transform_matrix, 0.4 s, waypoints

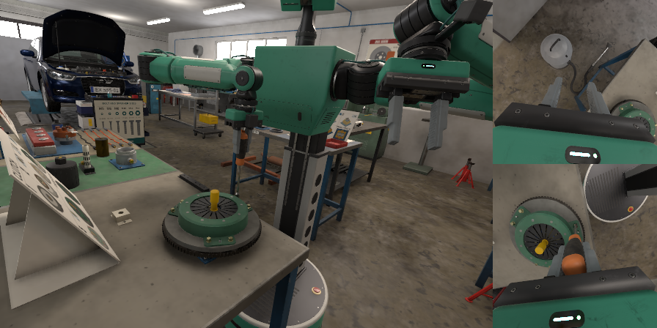R 384 16 240, 1 -1 -100, -98 18 -1, 29. L 502 456 384, 43 21 -88, 42 -91 0, 45. Base. Camera 948 489 445, -74 -59 -33, -64 76 9
right matrix: -0.185 -0.983 0.006 0.384 -0.983 0.185 -0.010 0.016 0.009 -0.007 -1.000 0.240; gripper: 0.029
left matrix: 0.795 0.424 0.433 0.502 0.370 -0.906 0.207 0.456 0.480 -0.004 -0.877 0.384; gripper: 0.045
base: 0.000 0.000 0.000

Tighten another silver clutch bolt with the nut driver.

right matrix: -0.392 -0.920 0.005 0.384 -0.920 0.392 -0.011 0.016 0.008 -0.009 -1.000 0.238; gripper: 0.000
